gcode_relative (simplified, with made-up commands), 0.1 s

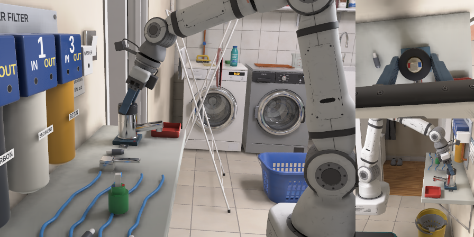R 568 -180 102, 41 -2 -91, -7 -100 -1, 55. Camera 424 739 311, 0 -97 -25, -100 -1 3

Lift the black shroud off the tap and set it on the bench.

G91 G1 X0.0 Y0.0 Z0.0 A0.0 B0.0 C0.0 S44.3
